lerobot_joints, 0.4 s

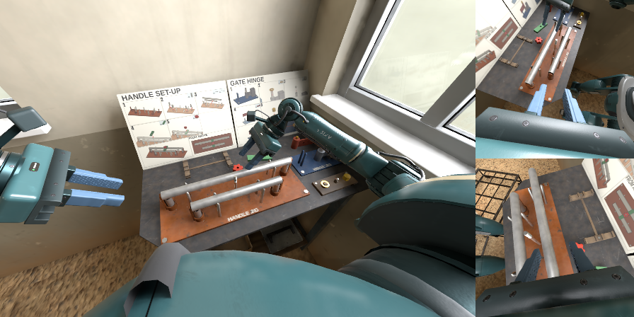R joints 39 48 -34 100 -91 83 -54, 469 -194 130, 7 60 -80, 100 -6 4, 56. L joints 53 59 -35 132 -79 79 -15, 353 127 265, 11 -64 -76, -99 -17 -1, 33. Torso joints 447. Base. Head -20 45. Camera 105 -29 528, 67 -25 -70, -35 -94 0
{"right_j1.pos": 39.2, "right_j2.pos": 48.4, "right_j3.pos": -33.5, "right_j4.pos": 100.4, "right_j5.pos": -90.8, "right_j6.pos": 83.5, "right_j7.pos": -53.6, "right_grip.pos": 51, "left_j1.pos": 52.7, "left_j2.pos": 58.8, "left_j3.pos": -35.1, "left_j4.pos": 131.7, "left_j5.pos": -79.5, "left_j6.pos": 79.3, "left_j7.pos": -14.9, "left_grip.pos": 30, "t1.pos": 447.3, "forward.pos": 0.0, "left.pos": 0.0, "turn_left.pos": 0.0, "pan.pos": -20.5, "tilt.pos": 44.7}

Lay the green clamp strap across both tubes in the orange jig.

{"right_j1.pos": 44.5, "right_j2.pos": 49.5, "right_j3.pos": -32.0, "right_j4.pos": 86.2, "right_j5.pos": -89.2, "right_j6.pos": 86.5, "right_j7.pos": -58.9, "right_grip.pos": 51, "left_j1.pos": 52.8, "left_j2.pos": 58.8, "left_j3.pos": -35.1, "left_j4.pos": 131.7, "left_j5.pos": -79.5, "left_j6.pos": 79.4, "left_j7.pos": -14.8, "left_grip.pos": 30, "t1.pos": 447.2, "forward.pos": -0.2, "left.pos": 0.0, "turn_left.pos": 0.0, "pan.pos": -20.4, "tilt.pos": 44.7}
